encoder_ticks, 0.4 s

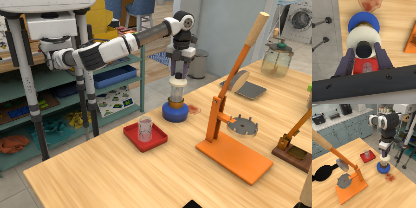R joints -9 108 -77 75 -76 106 -35, 620 427 1114, 0 1 -100, 84 54 0, 42. Torso joints 627. Camera 1431 -127 1565, -74 41 -53, 46 89 4
1951,3272,1175,2899,1188,3256,1650,42,627

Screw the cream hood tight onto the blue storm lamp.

1951,3272,1175,2899,1187,3256,1649,0,627
